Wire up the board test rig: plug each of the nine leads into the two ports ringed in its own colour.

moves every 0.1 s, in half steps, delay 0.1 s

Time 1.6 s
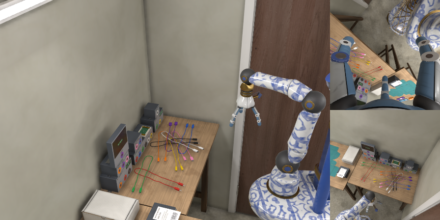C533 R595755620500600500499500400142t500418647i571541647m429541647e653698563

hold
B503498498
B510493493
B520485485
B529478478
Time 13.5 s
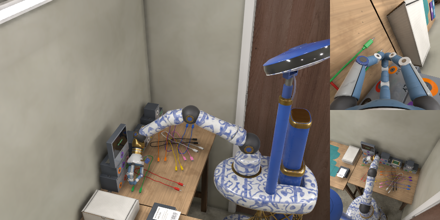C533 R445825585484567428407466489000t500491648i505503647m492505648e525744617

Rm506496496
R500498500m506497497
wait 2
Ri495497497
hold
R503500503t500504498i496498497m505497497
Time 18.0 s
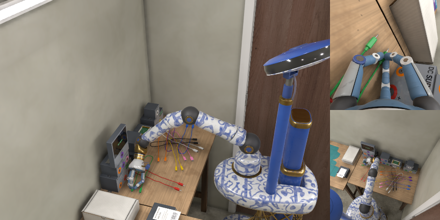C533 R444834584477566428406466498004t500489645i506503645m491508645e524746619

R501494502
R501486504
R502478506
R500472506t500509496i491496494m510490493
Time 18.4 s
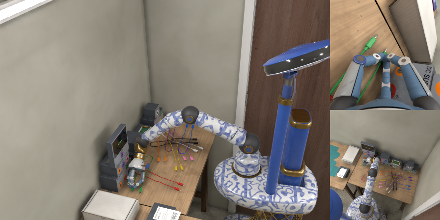C533 R445833585477566429406466498000t500491644i500499642m494508644e525745619

R501470508t500507496i492497495m508491494
R500474506t500500502i503503505m498497503
R501484504t500501502
Rt500503501m500496502
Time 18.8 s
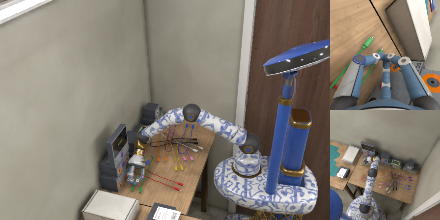C533 R445827586477567429406466498000t500488646i500499643m493508645e526742619

Rt500506500m504495500
Rt500507499m506495499
R499502498t500505498i498499499m505497497
R499504498t500507496i496497497m508495495
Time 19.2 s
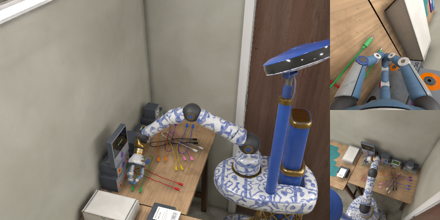C533 R445826586477567429406466498000t500490648i503502647m491505649e526741619

R500500500
R501492502t500506497m508496496
R501490502
R501492502i496497498
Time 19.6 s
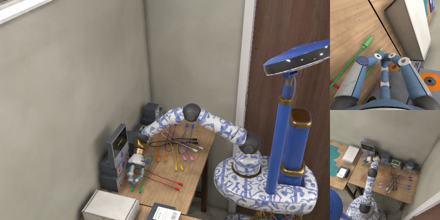C533 R445826586477567429406466498000t500491647i503503646m491504648e527741619

Rm507496497
Ri497498498
Rt500505497m507496496
hold
Rm506497496
R507500502t500502498i499499498m503498497
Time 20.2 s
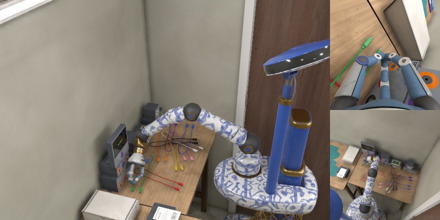C533 R445825587477567429406466498000t500491647i504503646m492504648e527741619

R518500505t500495499i507503500m497502498
R523500507t500489499i513507500m491505499
R521500508t500489500i514507501m490506500
R515498508500498500500m492505501
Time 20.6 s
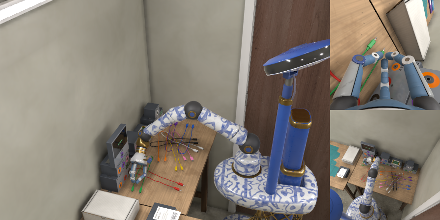C533 R448825587477567429406466498012t500484646i511506646m487506646e528739619

R510500505t500497501
Ri501501500m499501500
R502500499t500501500m501501500
Rm501500500
hold
Rt500501500m501500500
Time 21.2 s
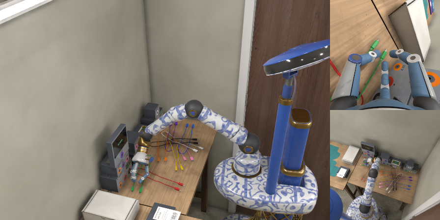C533 R450825588478567429406466497024t500480647i518510646m482510647e529737620

R492506496500502500500
R482516491500506500500
R474522485500508500500
R472522486500508500500
R482522489
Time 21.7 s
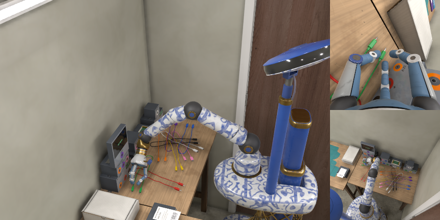C533 R447828587476567429406466500024t500481647i517510646m483510647e527740619

R493522492
R498518494
R499514498
R500508500
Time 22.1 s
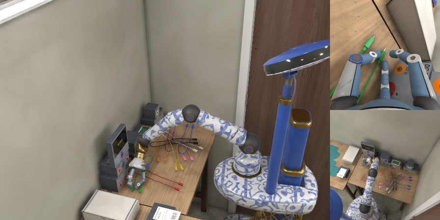C533 R444833585474567430406466502024t500481647i517510646m483510647e525743619

hold
hold
R500504500t500503500i497498500m502497500
Rt500504500m503497500
R500506500t500504500i496498500m503497500
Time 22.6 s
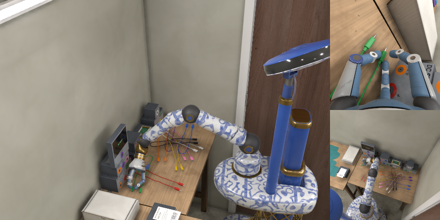C533 R444833585474566430406466502021t500482646i517510646m485510646e525744619

Rt500504500i496498500m503497500
R500506500t500499500i496498500m499499500
Ri496498500
Ri496498500
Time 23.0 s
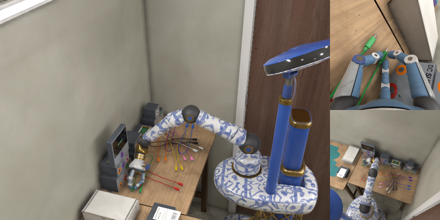C533 R444834585474566430406466502013t500487646i513508646m488509646e525744619

R500506500t500498501i496498500
Ri496497500
Ri496497500
Rt500497501i496497500m498499501
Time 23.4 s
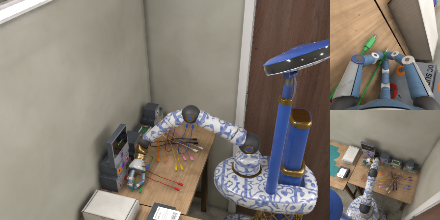C533 R444834585474566430406466502010t500487645i508505647m488509646e525744619

R500504500502502499500t500500501i497498498m501497499
R500500500t500506497i491495493m508493495
R500492500t500512494i484491488m515489490
R499484503t500514492i484491488m518488488
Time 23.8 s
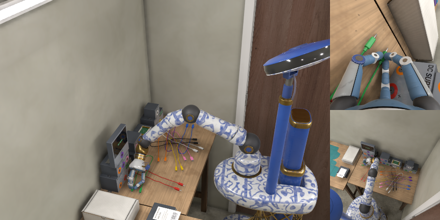C533 R444834585474567430406466503006t500487646i505503645m488508646e525744619

R500476506t500511494i490494493m514491491
R501470508t500507497i495498497m509492495
R502470508t500504498i497499498m506494496
R502474506t500497503i506504506m496500503
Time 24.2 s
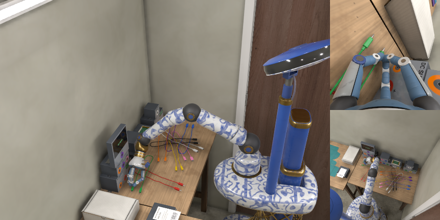C533 R444829586474567431406466503000t500490644i499499641m493507644e527741619

R501484504t500501502i505503505m499498502
Ri504503505m500497502
Rt500506500m503496500
Rt500506500m505497500
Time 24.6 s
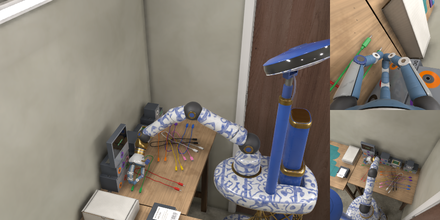C533 R444826586474567431406466503003t500488647i503502646m489507647e528739619

R500502500t500507499m506497499
R499506498m506497499
R499504498t500506497i495496497m507496496
R500494500t500506497
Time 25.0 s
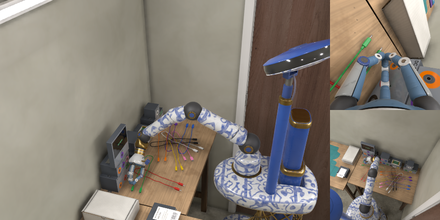C533 R444826586474567431406466503000t500492648i504504648m492505648e528739619

R501490504
hold
hold
R500498500
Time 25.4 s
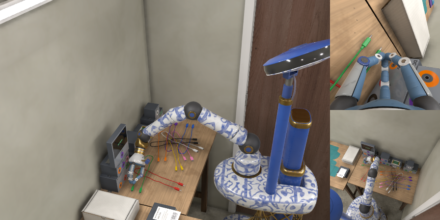C533 R444825587474567431406466503000t500492648i504504647m492504647e528739619

hold
Rt500505497i495496497
Ri495497497
R507500502t500502497i498498497m503498497
R518500505t500495499i505502499m497502499
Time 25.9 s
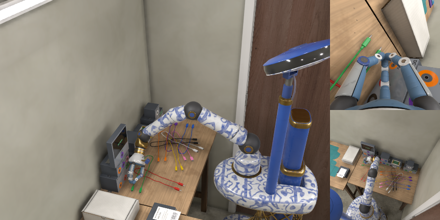C533 R444825587474567431406466503000t500492647i504504647m492504647e528739619

R523500507t500489499i512506499m492505499
R523500507t500489500i513507501m491505500
R516500505
R509498501500498500500
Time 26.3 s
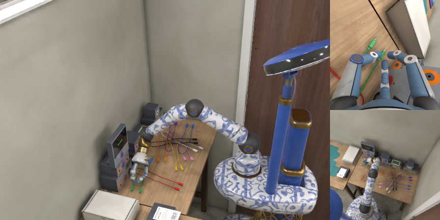C533 R448825588473567431406466503015t500483646i512508646m486507646e530736620

R504500501i502501500
Rt500501500i500499500m500501500
Rt500501500
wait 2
R492506496
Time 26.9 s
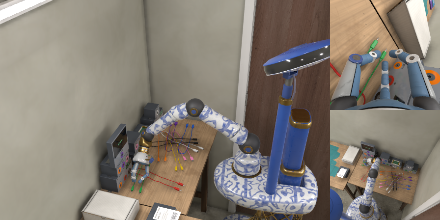C533 R450825588474567430406466502023t500481647i517509647m483510647e531735620

R482516491500498500500
R475522489500496500500
R474522490500494500500
R481522491
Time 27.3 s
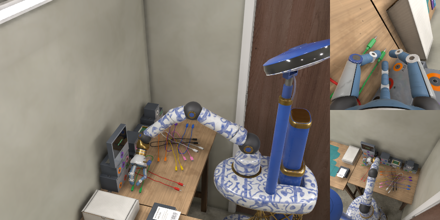C533 R446829587476567430406466500023t500481647i517509647m483510647e528739620

R491522492
R498518494
R499514498
hold
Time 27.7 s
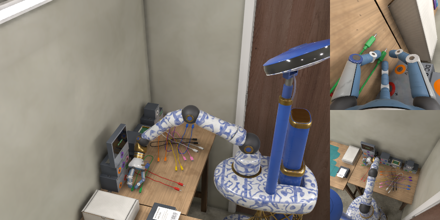C533 R444833585477567430406466499023t500481647i517509647m483510647e525745619

R500504500
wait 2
Rt500503501i496498500m502498501
R500504500t500504500i495497499m503497500
Rt500504500i495497499m503497500
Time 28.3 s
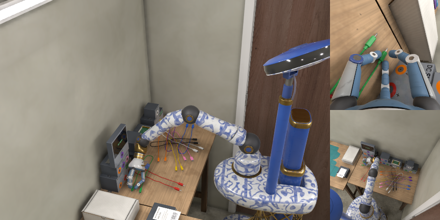C533 R444833585476567430406466499019t500483647i516509647m485510647e525745619

Rt500505500i495497500m504496500
Ri496498500
Rt500499500i496498500m499499500
Ri495498500
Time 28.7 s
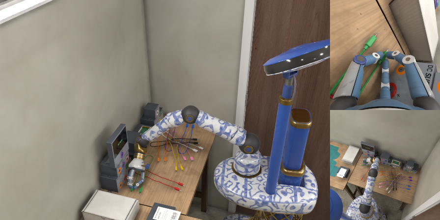C533 R444834585476567430406466499010t500487647i510506647m488508647e525745619

Ri495498500
Ri495497500
Rt500501500i498499498m502498499
Rt500505498i495497496m506495497
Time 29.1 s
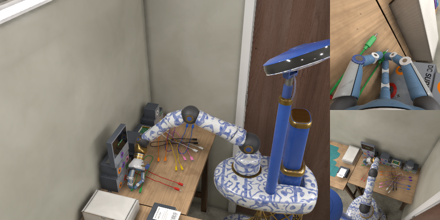C533 R444834585476567430406466499007t500486646i505503647m488508646e525745619

Rt500508497i492495494m510493495
Rt500508496m510493494
R500502500t500506497i494497496m508494495
Rt500507497i494496496m509493495
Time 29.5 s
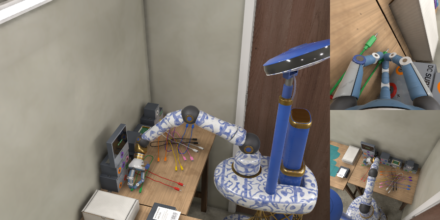C533 R444834585476567430406466499004t500488646i504502645m489508646e525745619

R500504500
hold
R500504500t500507496
hold
hold
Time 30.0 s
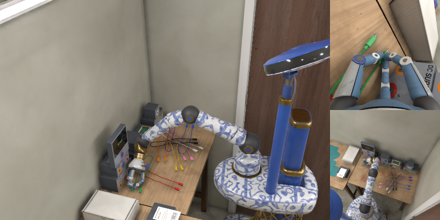C533 R444834585476567429406466499004t500488646i504502645m490508646e525745619

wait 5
Ri495497497m509492494
hold
hold
R500506500
R500508500
hold
R500510500
